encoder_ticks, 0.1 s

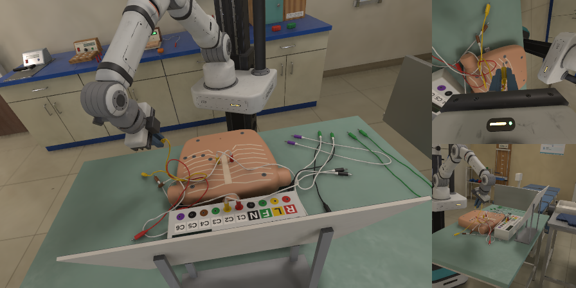R joints -6 45 73 0 91 -102, 600 60 985, -49 -6 -87, -82 -31 49, 11. Torso joints 499. Base. Camera 992 486 1374, -67 -41 -62, -42 90 -14
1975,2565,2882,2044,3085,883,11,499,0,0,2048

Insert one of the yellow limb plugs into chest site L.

1976,2587,2838,2130,3113,713,0,499,0,0,2048
